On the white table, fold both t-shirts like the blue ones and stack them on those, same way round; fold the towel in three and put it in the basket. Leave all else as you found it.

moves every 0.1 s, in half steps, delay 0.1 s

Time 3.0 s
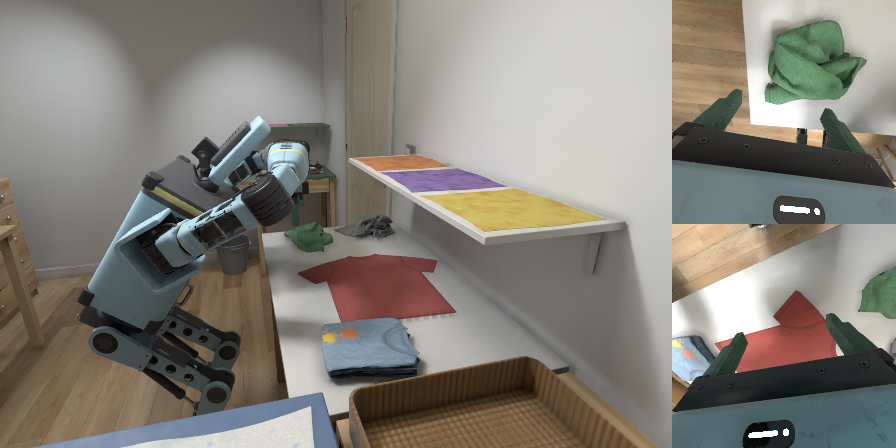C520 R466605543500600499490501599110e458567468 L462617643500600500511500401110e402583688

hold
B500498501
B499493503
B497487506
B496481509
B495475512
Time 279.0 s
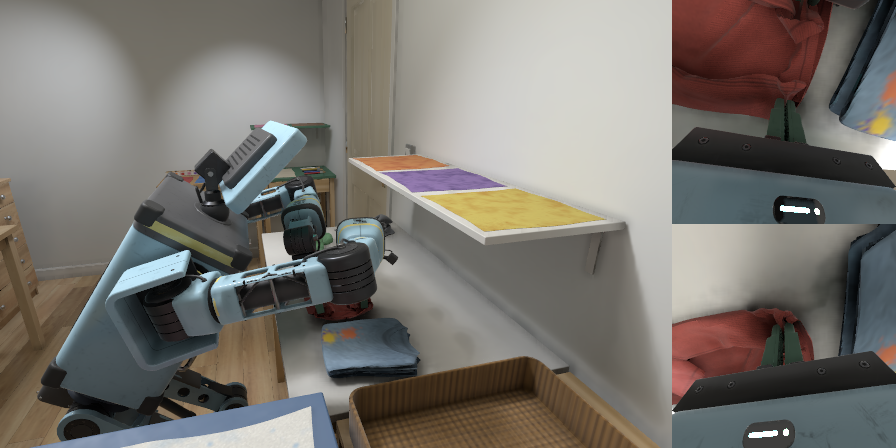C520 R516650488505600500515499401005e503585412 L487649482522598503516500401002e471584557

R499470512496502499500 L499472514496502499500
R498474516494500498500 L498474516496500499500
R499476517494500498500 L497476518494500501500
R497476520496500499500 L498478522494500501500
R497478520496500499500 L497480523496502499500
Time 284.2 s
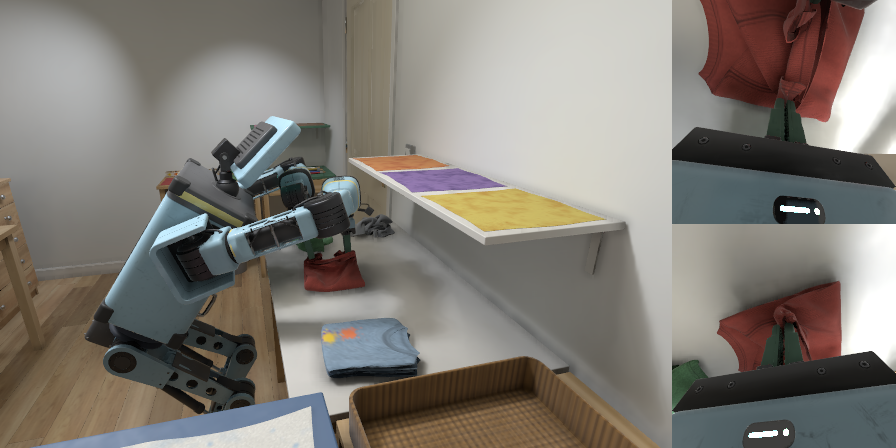C520 R508638549508599493514492401005e493579476 L479638544523597495514492401002e460581623

R502500468 L503500470 B502516500
R503500470 L503500470 B502516500
R503500470 L503500470 B502515500
R503500470 L503500470e505494471 B501515500
R503500470 L503500470e504492472 B501514499
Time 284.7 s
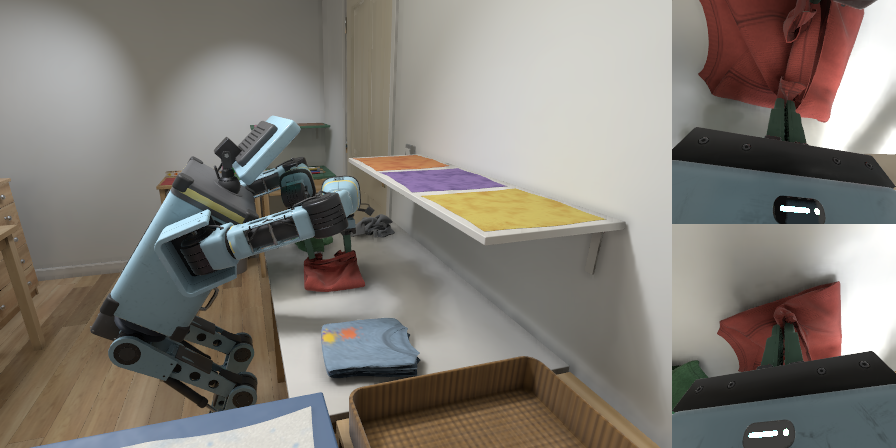C520 R508638549508599493514492401005e491580477 L479638544523597495514492401002e461580624

R502500471 L502500471 B502514499
R502500474 L504500475 B502513500
R503500477 L503500477 B502512500
R503498480 L503500480 B501510500
R502500481 L502500481 B501508500
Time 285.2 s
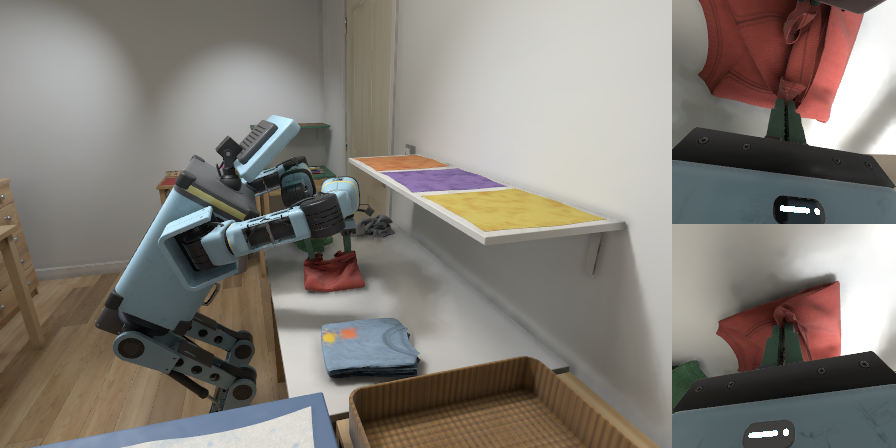C520 R508638549508599493514491401005e490580477 L479638544523597495514492401002e462580623

R501500486 L501500486 B501507500
R503500490 L500500490 B501505500
R501500496 L501500496 B500503500
R500500497
L500500497
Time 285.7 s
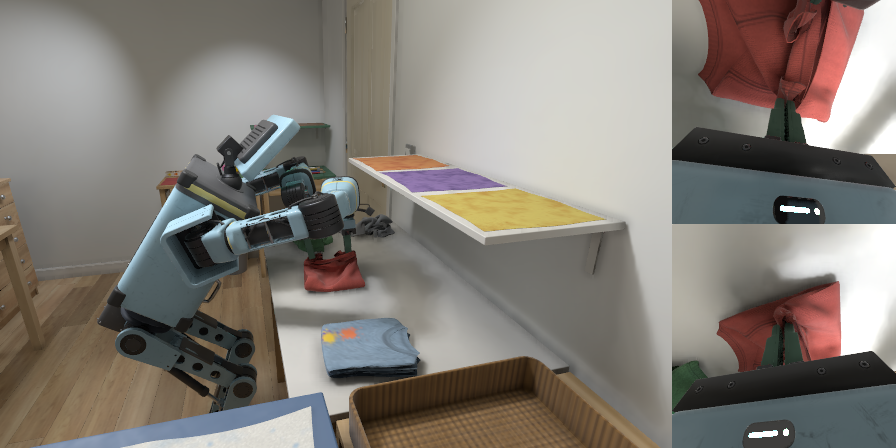C520 R508638549508599492514491401005e489580477 L479638544523597495514492401002e462580624

hold
hold
hold
hold
R499502507493500499500 L499502507493500499500
R501504516487500497500 L498504516487500497500
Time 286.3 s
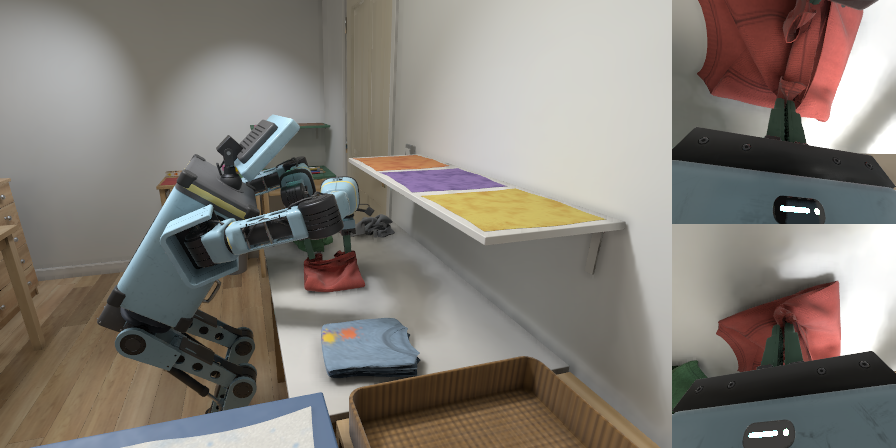C520 R508638549508599492514491401005e489580478 L479638543523597494514491401002e462581625

R500506523482500497500 L496506522484500498500
R498508522481502498500 L494506521481502498500
R498508522481502498500 L496508522481502498500
R500510523480500497500 L497510523480500497500
R498512522480500497500 L496512522480500497500
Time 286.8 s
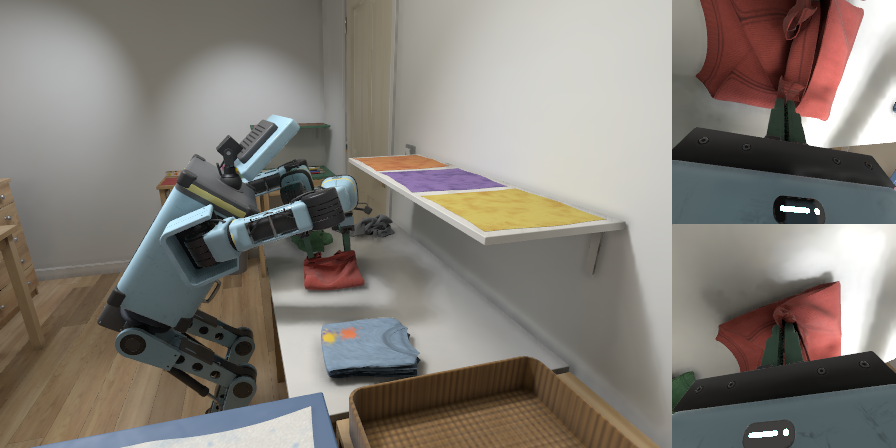C520 R508640555510596475513474404005e490579494 L478640549525594478513475404002e460587640

R497512523480500497500 L496512522481500498500
R497514523481500495500 L497514523481500498500
R497516523480500497500 L497516523480500497500
R498518522481500498500 L497516523480500497500
R498518522481500498500e486500560 L497518520481500498500e476530550
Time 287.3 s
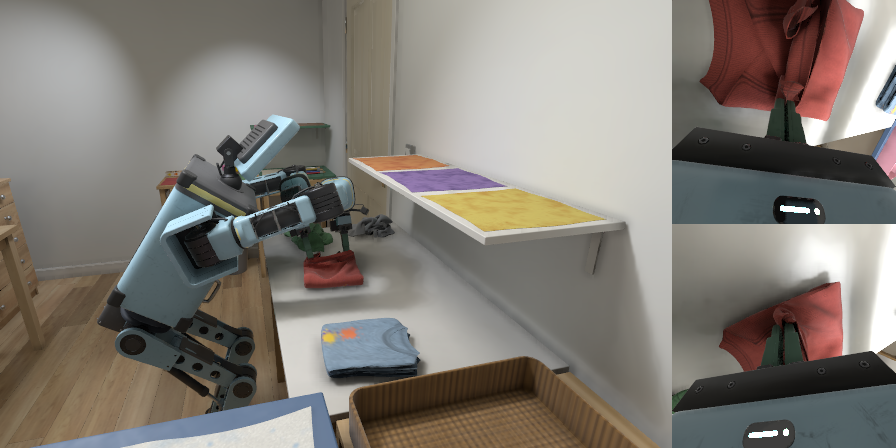C520 R507644561513590458512456411005e489581510 L477644556528588461512456411002e455596656

R497518520482500497500e482494562 L498518519483500499500
R497516520485500496500e483498555 L498518519484500498500
R499518517487500497500 L497518518487500497500
R501518516488500499500 L498518516488500499500
R499516514488500499500 L499516514488500499500
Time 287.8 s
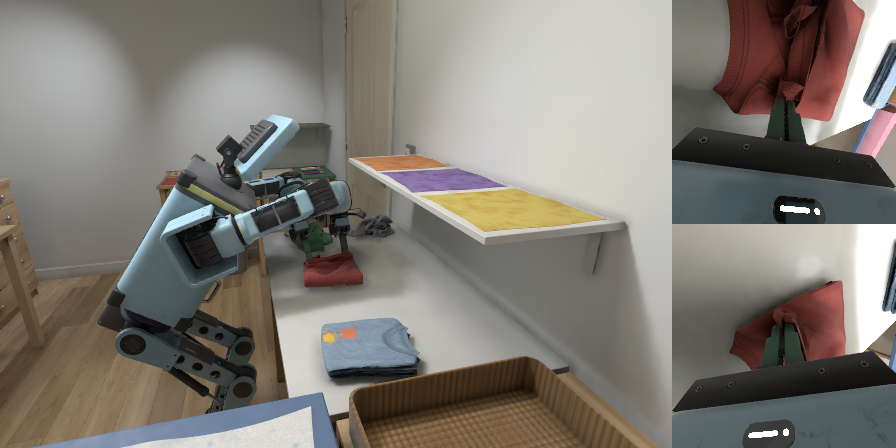C520 R507649566515582445511443418005e485582524 L476649561530580448511443418002e449604667

R497514513488500499500 L497514513490500500500
R498510509 L498508509
hold
hold
hold
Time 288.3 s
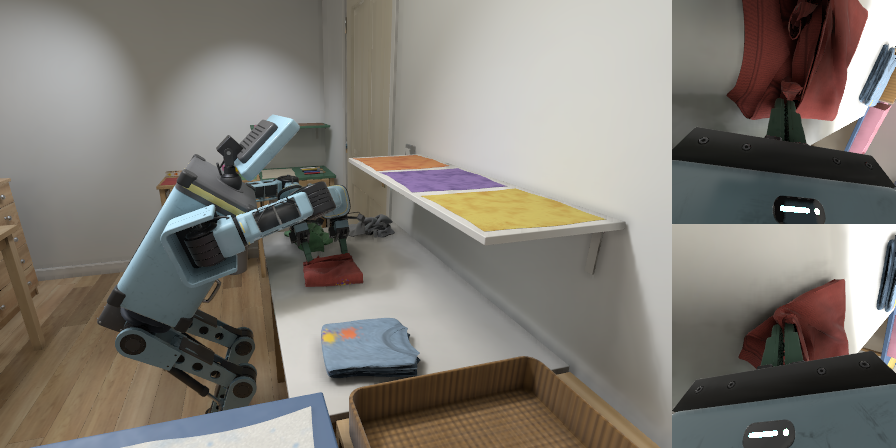C520 R507652568515579440510438422005e484585529 L476651563530577444511439422002e446607670

hold
R499498504500500500511 L500500503498502499513
R500496510500500500512 L501500508498502499514
R499496517 L499498514
R498494519e497514510 L498494519
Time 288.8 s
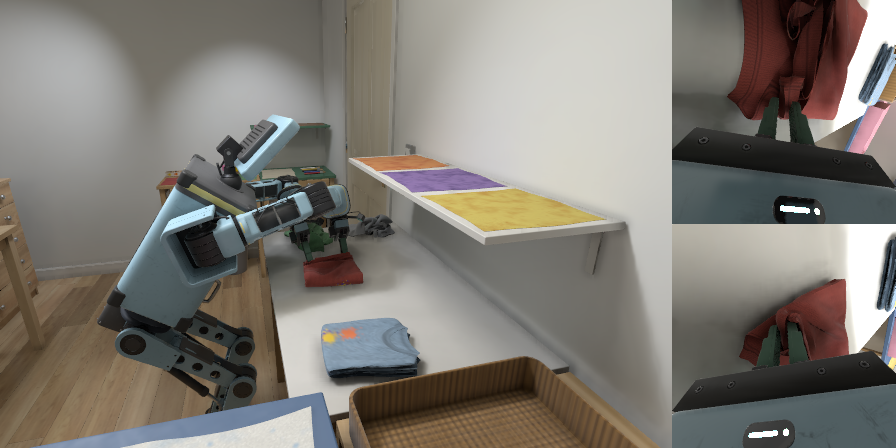C520 R506651570515579440510438422017e483585531 L476651564530577443510438422016e444608672

R499496512e505524504
Re508524496
Re508522493 L500500500e500500500
R499498507 L499496507e494496508
R498492516500500500503 L498492519500500500503e485492516
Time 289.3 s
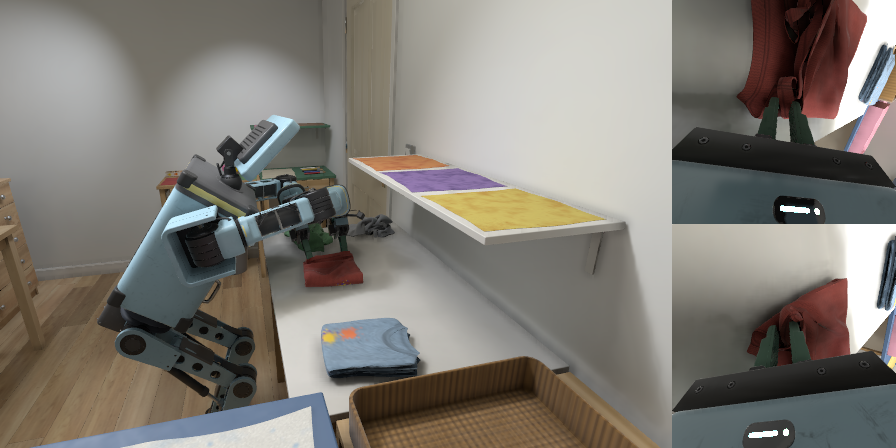C520 R506650572515579440510439422017e484591531 L476650567530577443510438422016e443607674

R496488525502498501500 L496488525502500501503e481488521
R496486525506498502500 L497486523504500501500e486482515
R497484523509500502500e498504503 L499484524509500502500
R499482524510500500500e500512503 L499484524512500501500
R498480522510500500500e501506506 L498480522512500501500
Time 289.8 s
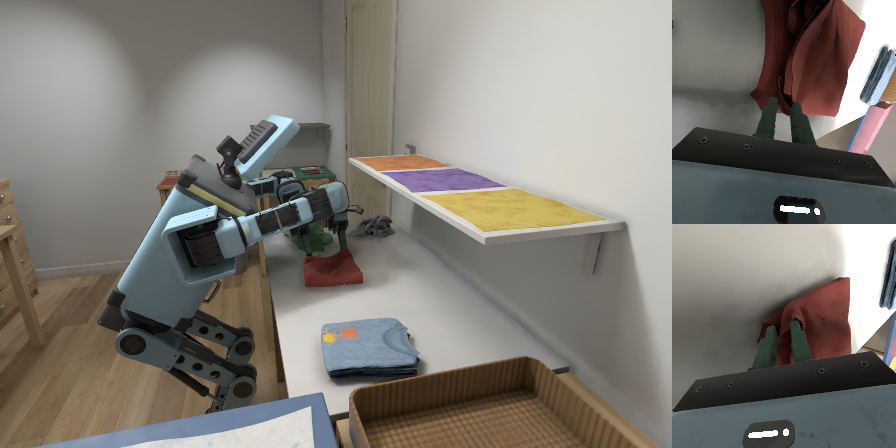C520 R506647579514582444511443419020e483591534 L475647573529579447510442419019e439602677

R498478519510500500500 L497478520512500501500
R499478514512500501500 L499478514512500501500
R500478510513500503500 L500480510513500503500
R498478506518500503500e506470479 L501480506516500502500
R500480503520500503500e506458466 L500480503519500502500
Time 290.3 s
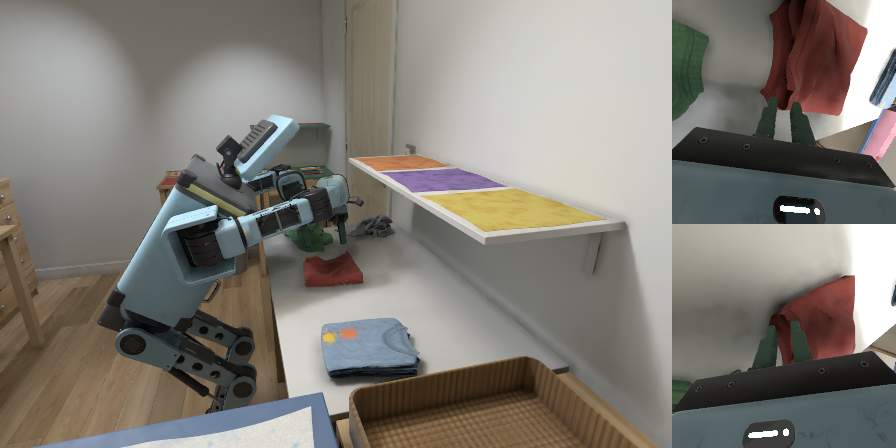C520 R505641583513588454512452413020e483587531 L475641577528586456511452413019e440594676

R500478500522500502500e507458462 L499478502522500502500
R500478500520500503500e508472463 L502480501522500502500
R500480500519500502500e509480466 L503480500520500503500
R500482497519500502500 L501482498518500503500
R500486497513500503500 L500486497513500503500
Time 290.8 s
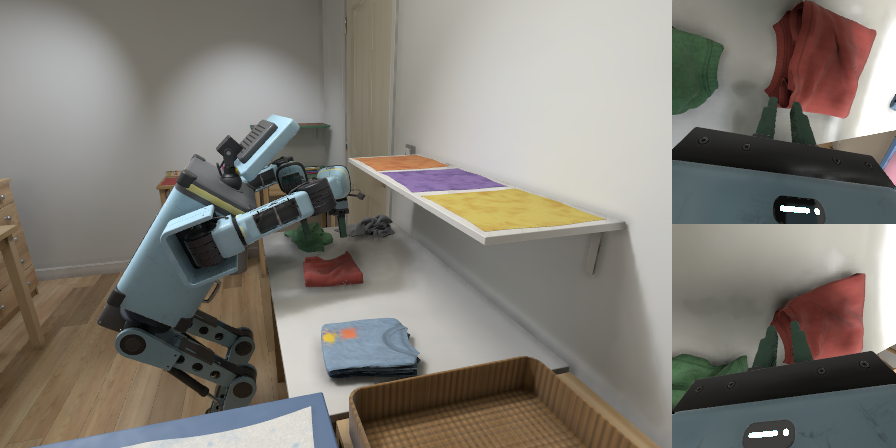C520 R505635583511595471513470405020e486579521 L475635578526593473512470405019e445584667

R501494498
hold
hold
hold
B500498499
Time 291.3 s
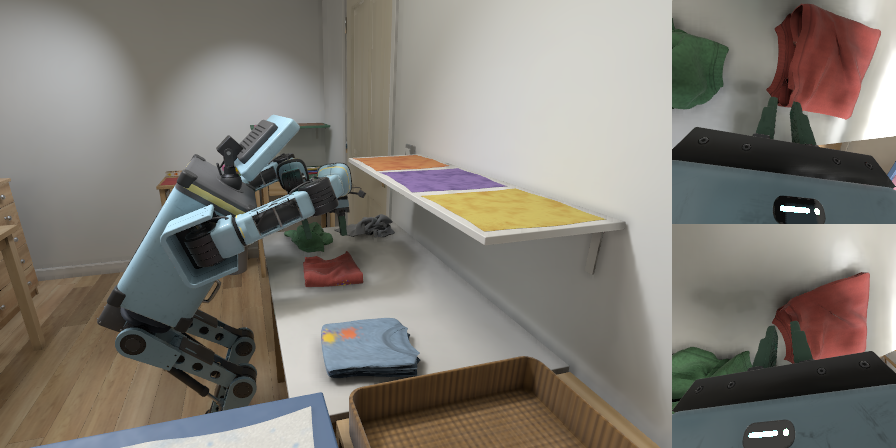C520 R505634583510596475513474404020e486579520 L475634577525594477512474404019e446583666

B499493496
B497486491
B496479487
B495473485
B495469483
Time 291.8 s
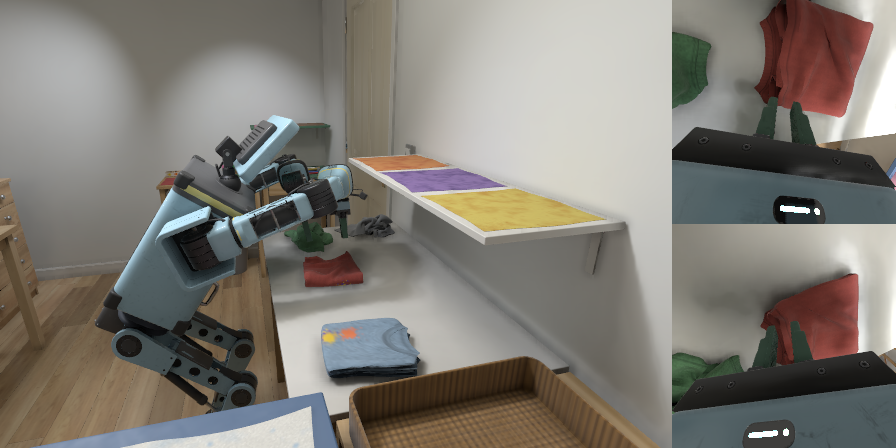C520 R506634572510596475510474404020e485579507 L476634567524594476509473404019e450583654

B495468481
B494468481
B494469482
B495472483
B496476485
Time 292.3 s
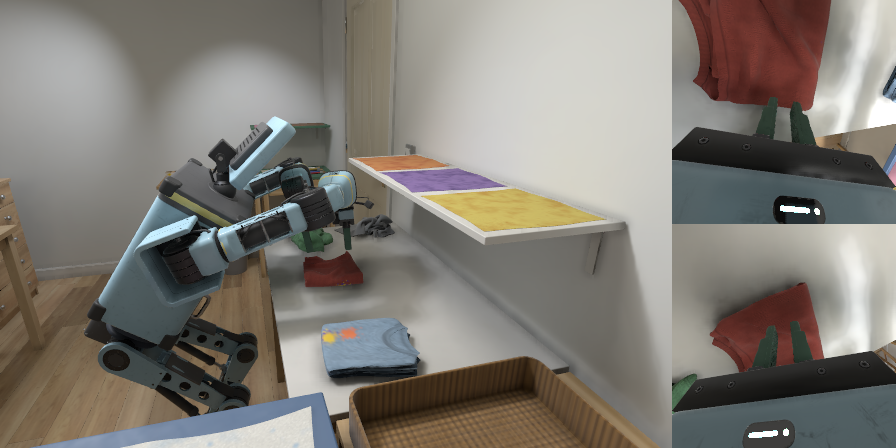C520 R508634544508596474503474404020e483579482 L477634542523594475502474404019e458583631

B497482489
B498489494
B499496498
hold
hold
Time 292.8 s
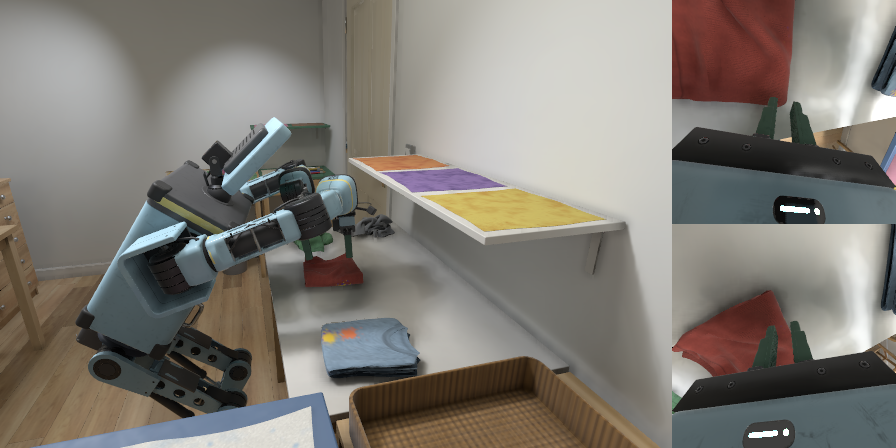C520 R508634534507596474501474403020e481579474 L478634532522594474500474404019e460583624

hold
hold
R499500494506500499500 L501498518504508498503
R499498489510498497503 L502496540505516496500
R498498486511498499500 L502494550508520496500
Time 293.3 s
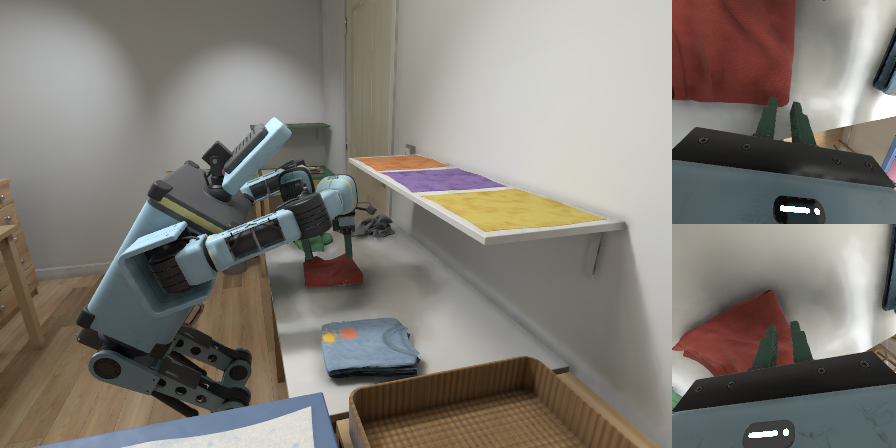C520 R508634533508597477501476403020e482579471 L478633535522594475495475403022e458583628

R498498486511500499500 L502496550508522496500
R498498486511500499500 L502496550508522496500
R498496486512498497503 L504496551508522496503
R498496486512498497500 L505494549509522495500
R498498486514498498500 L503496548511522496500e472498529
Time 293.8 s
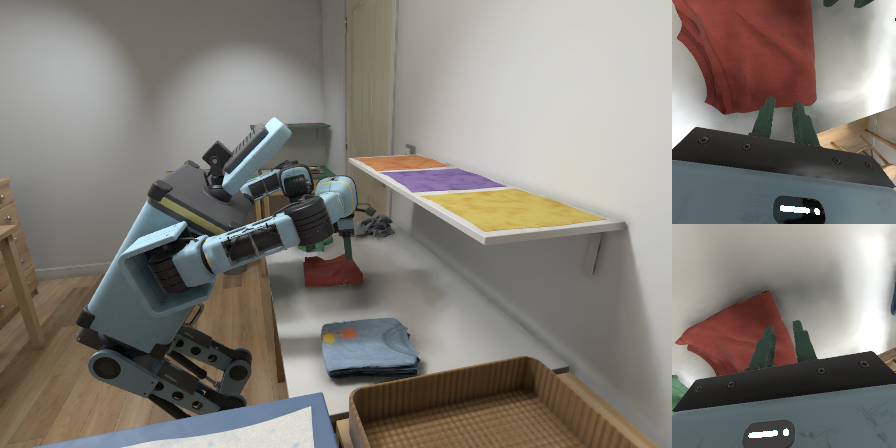C520 R508633529510599488502488401026e483579460 L479632549521595477474483405025e451586638

R495500486514498498500 L504496544511524496500
R495498486514500498504 L506496538509524495504
R496498489514500498500 L508498532509524495500
R495498491514498498500 L510498526511526496500
R493500489511498499500 L512498514510528497500
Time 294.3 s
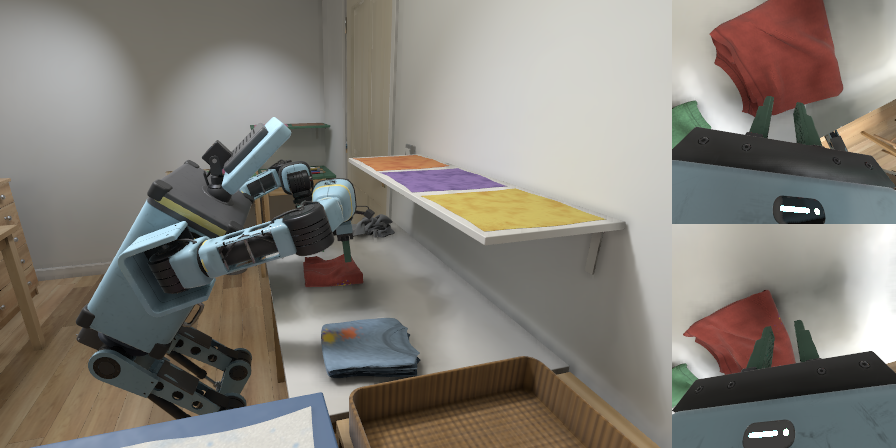C520 R507632526512599501503501400030e483580448 L480631560521596481452493412029e445587644

R493500489508498496500 L511500506508528496500
R493500489505498496500 L512502501507528498500
R491498488504498498503 L513500503507528498503
R490500490 L513500503508530499500
R490500490504500498500 L513502500508530499500
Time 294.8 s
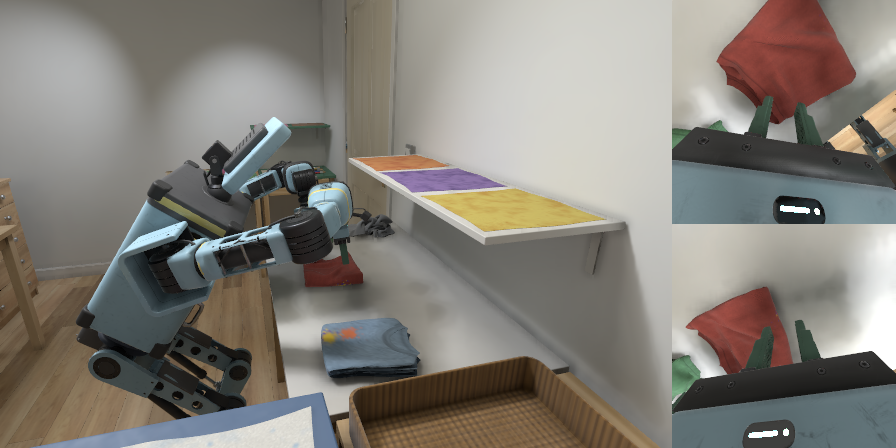C520 R505632523515599508505507400033e482581442 L484631562518597483430501429032e447588643

R489500489504498498500 L514502501507530498500e506496492
R489500489504498498500 L514500501507530498500
R487500490504498498500 L514500501507530498500
R487500490504498498503 L516502502506530499503
R486500489 L516502502508532499500
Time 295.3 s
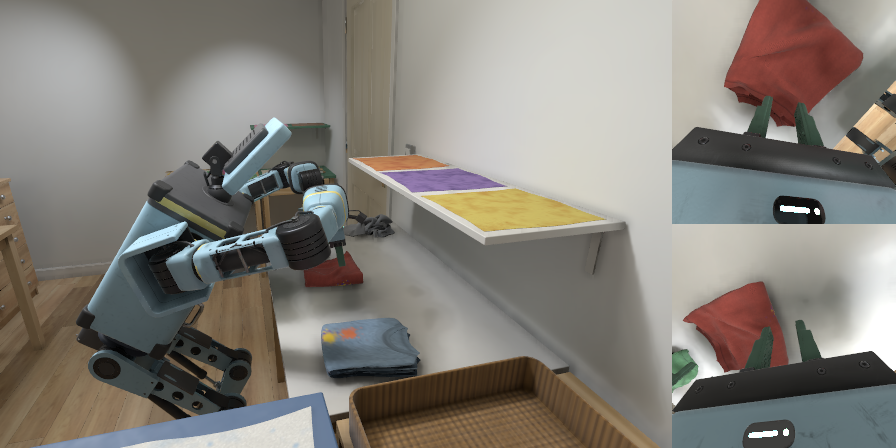C520 R501632520517598512506511401035e481582436 L487631562515598485412506452032e449588641

R485500491504500498500 L516502502508532499504
R485500491 L516502502507532498500
R483500492502498497500 L517502501507532498500
R485500493504498498500 L517502501508530499500
R486500495504498498503 L514502501508532499500e509494489
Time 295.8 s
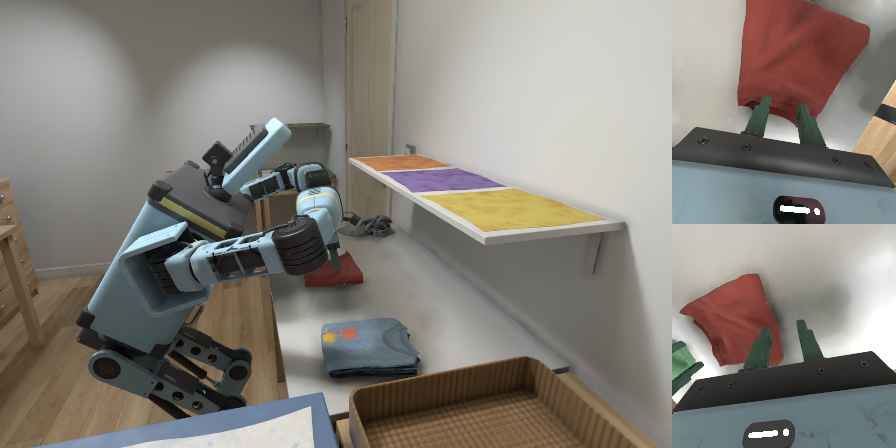C520 R497632517519597515508514401036e480582431 L492632562512599488402510482036e452589638

R486502495504498498500 L514502501507532498503
R486500495504498498500 L516502502507532498500
R485500496504498498500 L516502502508532499500
R487500497 L514502501508532499500
R487502497502498497500 L513502500507532498500
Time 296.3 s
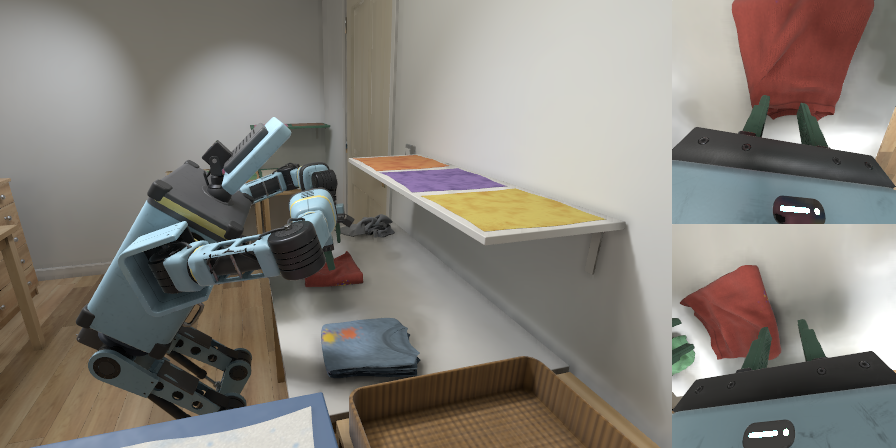C520 R493632516520596519510518402039e478582428 L496633563510599492402511514039e455589635

R487500500502498497503 L513502500507532501500
R487500500 L512502497507530501500
R489502501501500498500 L512504494506530502503
R488502503502500497500 L512502494508530503500
R486502505 L512502491509530502500e512494481
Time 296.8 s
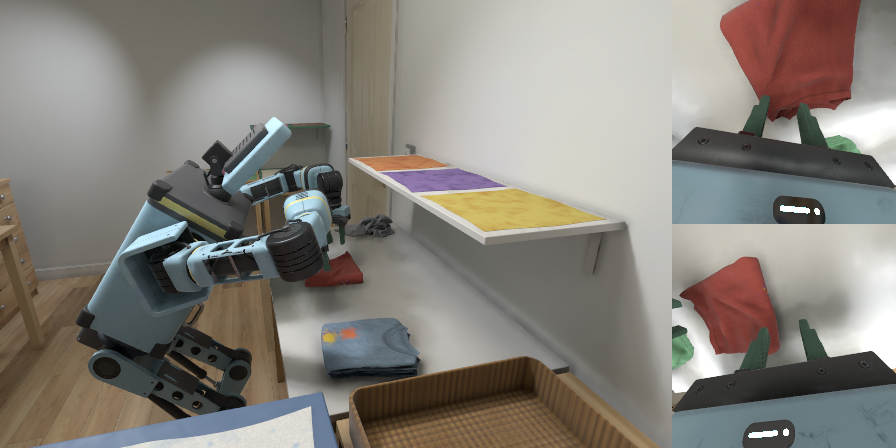C520 R490633516522595521511519403042e478582427 L500633562507600496410508543042e458590630

R486502505500498497500 L513502487507530501500e513490477
R488502506500498497500e499490504 L513502487506530502500
R488502506501498498500 L512502484506530502500
R489502507501498498503 L512500484507530501500
R488506509501498498500 L511506483508528503500
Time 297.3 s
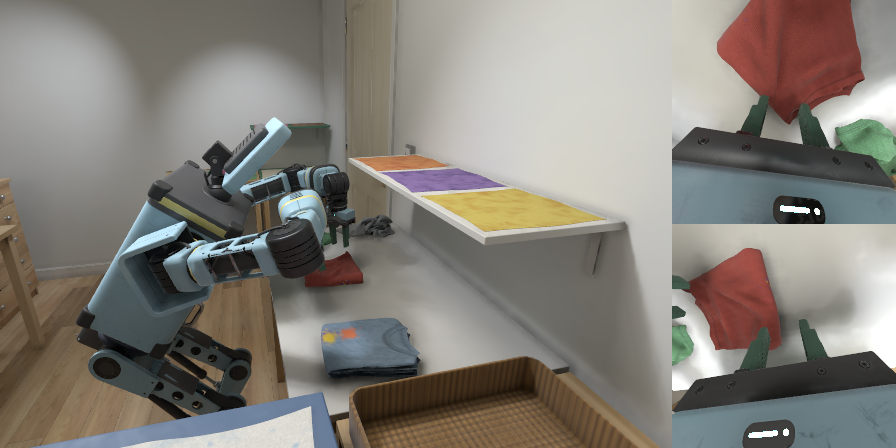C520 R486633518524594523513520403042e478581428 L503634558505600501426503568042e462588624

R490504510 L512504479506528502503
R491504508501500498500 L512504479506528502500
R491502508501500498500 L512502479506528502500
R490502510500498497500 L513502477507526501500
R491504511501498496500 L513502477507526501500
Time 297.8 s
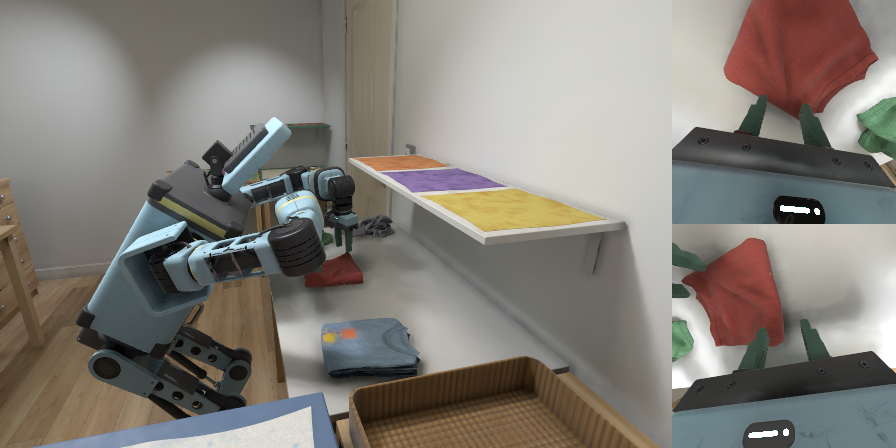C520 R484634520526594524514521403045e479581431 L506635553503600506447497585045e466588615

R494504511 L510502477506526502500
R494504511501500498503 L508504476506524502503
R495504514 L509504472508522503500
R495504514500498500500 L510504467509518505500
R495504516 L509504462511516506500
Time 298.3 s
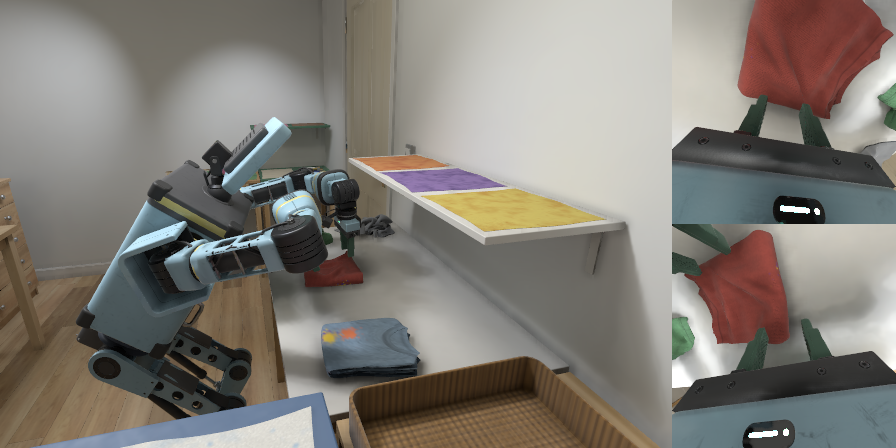C520 R482635524527593524515521403048e480581434 L509636546502599512468489594045e470588605

R495506519500498500500 L510504457511516506505
R496506522 L510502455509516505500
R497506520500498500503 L510502457509514505500e505494441
L505502474506508502500e502492461
R498500503
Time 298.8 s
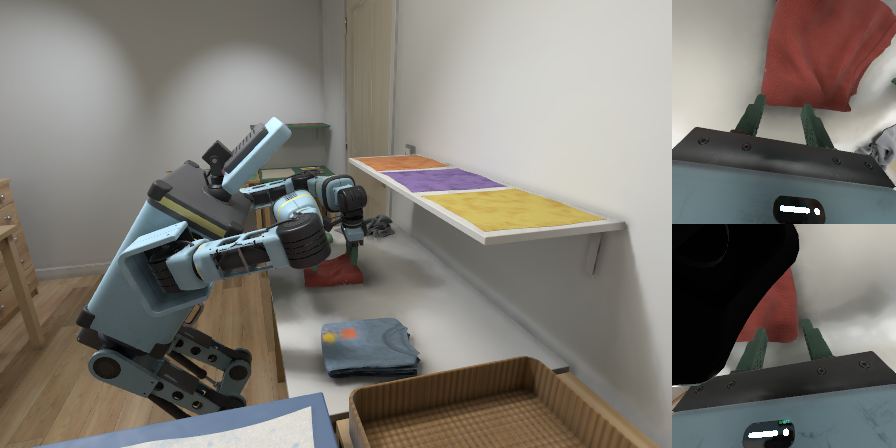C520 R481637529527593525517521404051e482581439 L512636534500598521482479596050e472587589

R499500502
hold
hold
hold
R500502500 L500504500
R500506500 L502508501
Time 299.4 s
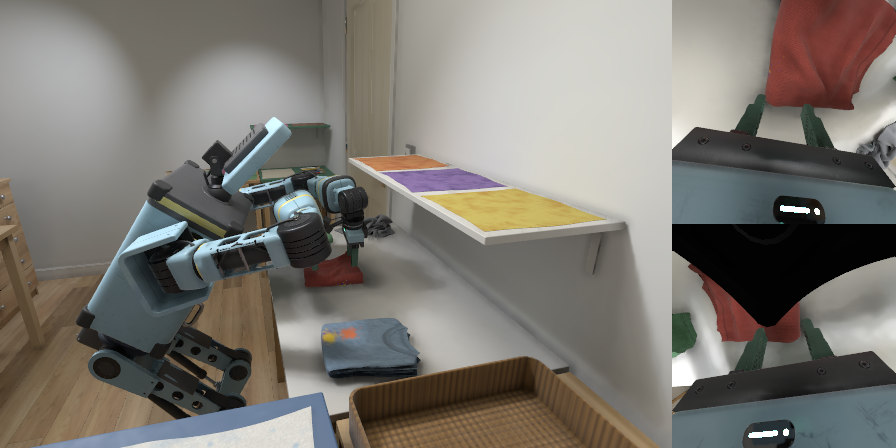C520 R481637529527593525517521404051e482581439 L511637534500598521483479596050e472588589

R502510501 L502510501500502500500
R502512501 L503512500
R502512501 L503512500
R502510501 L501510498
R500510500500502500500 L500510500
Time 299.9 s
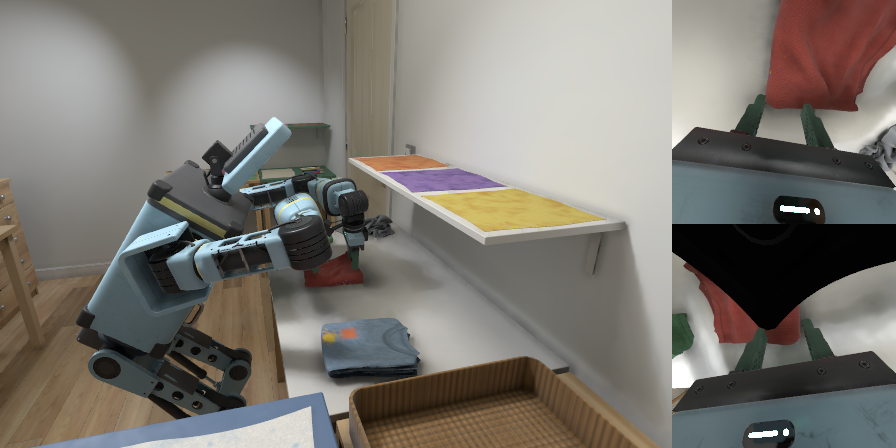C520 R481639529527593525517521404051e482583440 L512639534500598521483479596050e473589589

R500512500 L502512501
R502512501 L502512501
R502510501e500498500 L502512501
R501510498 L500512500
R500510500 L500510500
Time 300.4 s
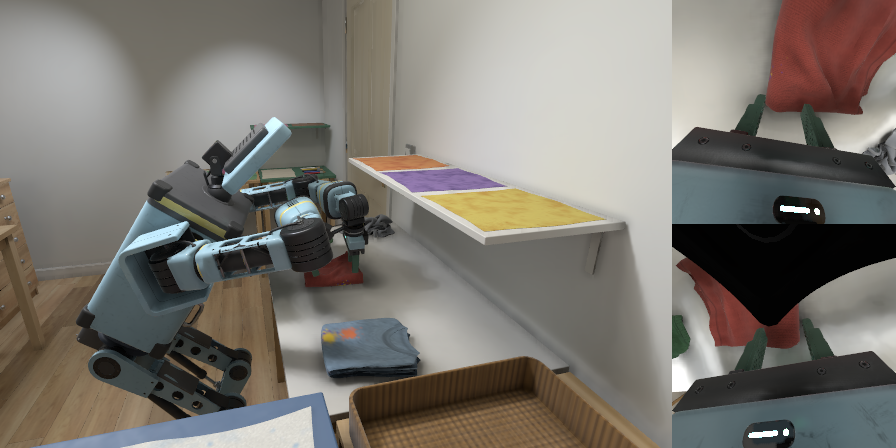C520 R481642529527593525516521404051e483584440 L512643534500598521483479596050e473591590

R500512500 L501510498500502500500
R500512500 L500512500
R502512501 L500512500
R502510501 L500510500
R500510500 L500512500
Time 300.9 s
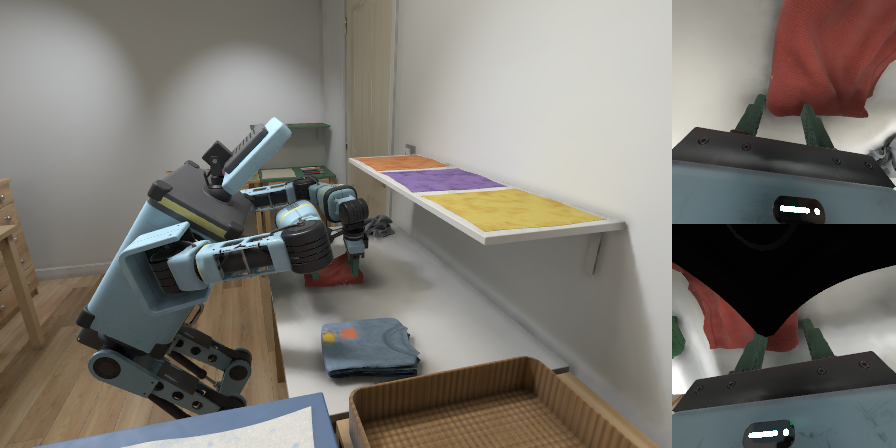C520 R481646529527593525516521404051e483586441 L512646534500598521484479597050e473593590

R500510500 L500512500
R500512500 L502510501
R500512500 L502510501
R500512500 L500512500
R500512500 L498512499
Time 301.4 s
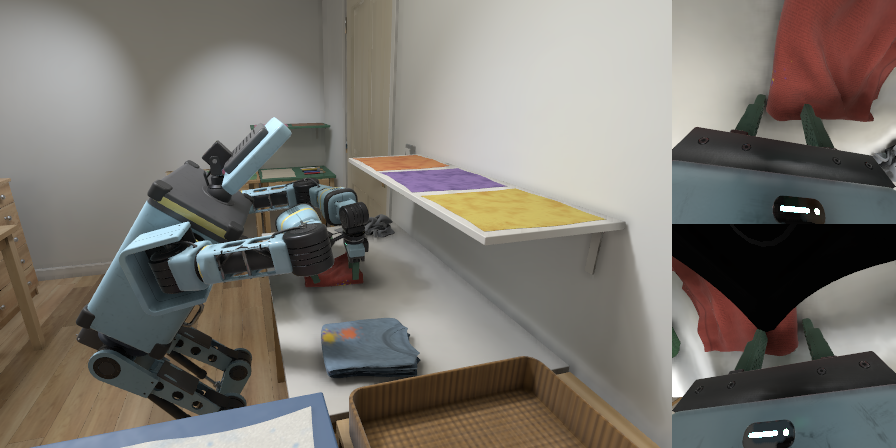C520 R481649529527593525516521404051e484588441 L513649534500598521484479597050e473595590

R500510500 L500512500
R500510500 L500512500
R500512500 L500510500
R500512500 L500510500
R500512500 L500512500
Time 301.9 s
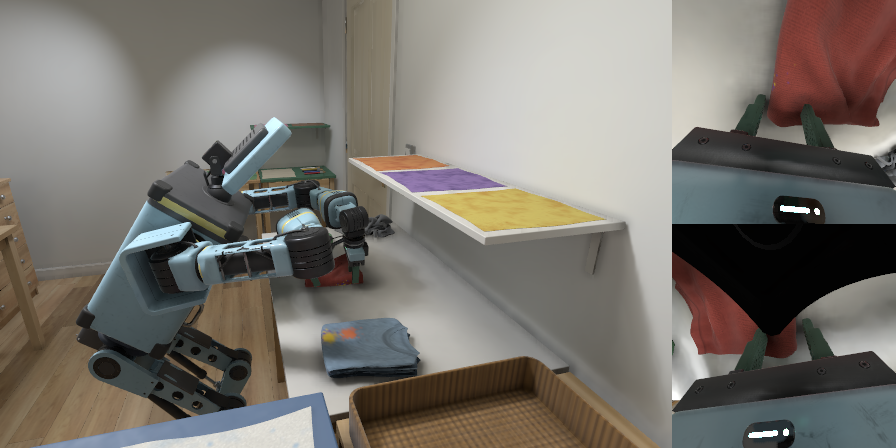C520 R481652529527593525516521404051e484590441 L512652534500598521484479597050e474596590

R500512500 L500512500
R500510500 L500510500
R500508500 L500508500e499496502
hold
R500502500 L500502500
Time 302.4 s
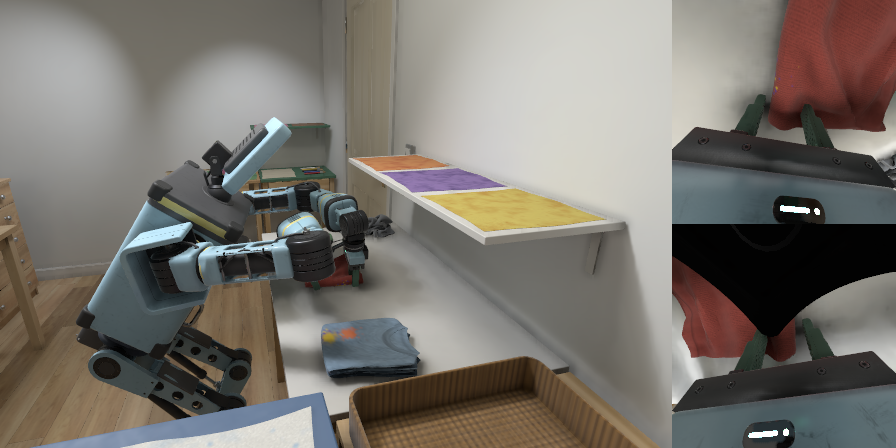C520 R481655529527593525516521404051e484591441 L513655534500598521484479597050e474597590

hold
hold
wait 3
R500500503500500500494 L500500503499500502494
R499500504500500500488 L499500504499500502489
R499502504 L498500506
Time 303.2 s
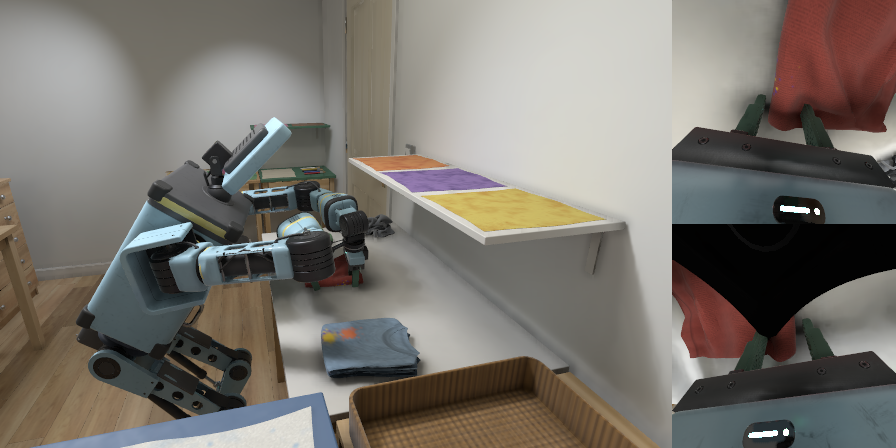C520 R481655530527593525516521404042e485591442 L512655535500598521484479597039e474597590

R499502504500500500494 L499502504500500500493
R498502506 L501502506
R498502506500500500494 L501502506500500500494
R501502506 L498502506
R501502506500500500494 L498502506500500500494
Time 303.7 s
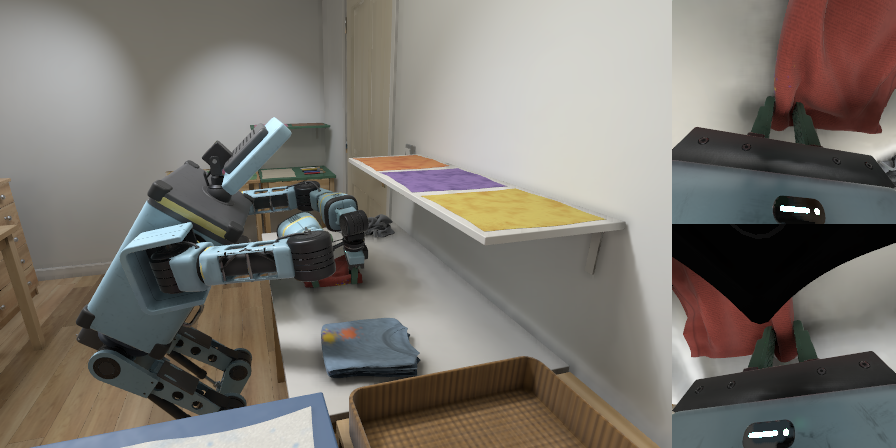C520 R481655531527593525516521404027e485592443 L512655536500598521484480597027e473597592

R499502504e499490507 L499502504
R499502504500500500493e499492507 L499502504500500500493
R499502504 L501502506
R501502506500500500494 L501504506500500500494
R501502506 L501504506
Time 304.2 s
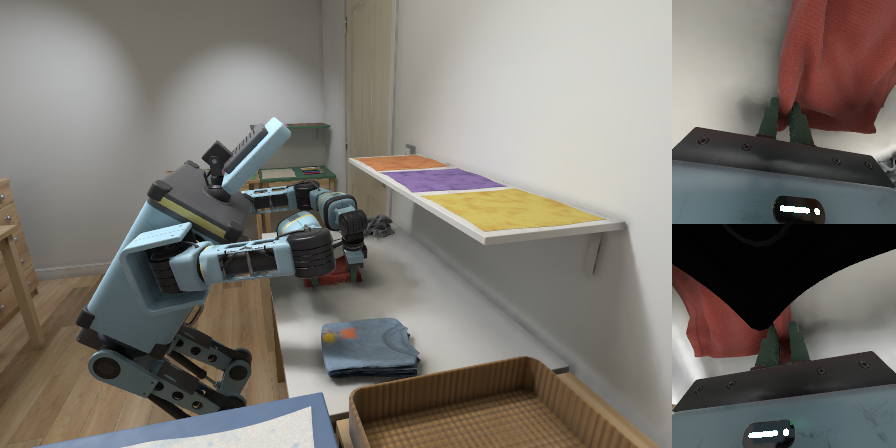C520 R481655532527593525516521404010e485590445 L512655537500598521484480597012e473597593

R499504504500500500495 L499506507500500500494
R499504507500500500495 L501506508500500500494
R499506507 L501506508500500500495
R499506504 L499506507502500501495
hold
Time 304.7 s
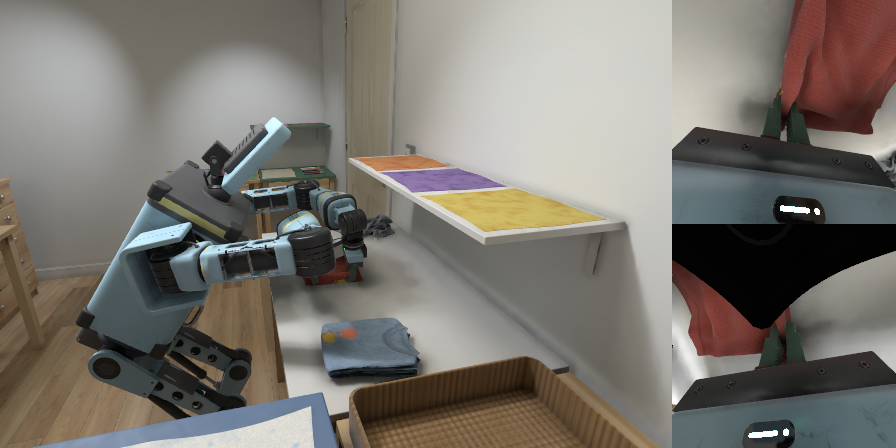C520 R481655534528593525516521404008e485591446 L512655539500598521485479597009e473597594

hold
hold
hold
R500492500497500500500 L502494501498500499500
R497476500494500501500 L500480500496498499500
R497466500494500501500 L497470500496498499500
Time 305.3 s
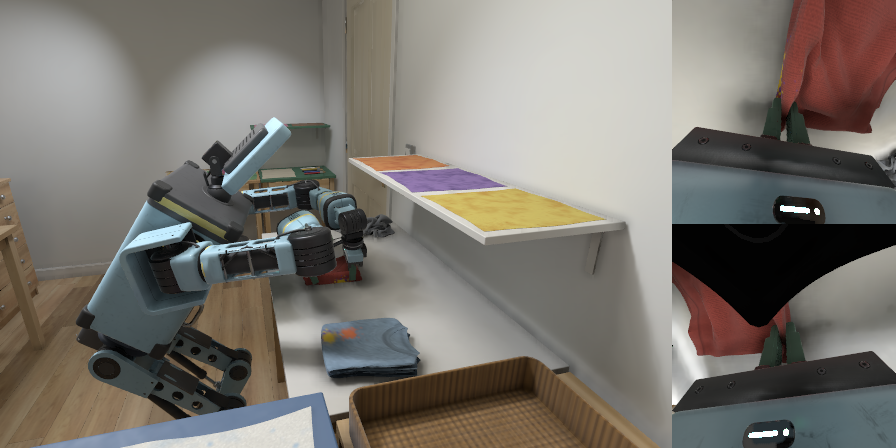C520 R481653534528593524516520403008e485589447 L512653539500598520484480597008e473596595

R497462500494500501500 L497464500496500499500
R497460498493500499500 L497458498494500498500
R495458496491500498500 L497456498491498498500
R494456498491500498500 L496458499491498498500e495476514
R494458498491500498500 L494458498491500498500
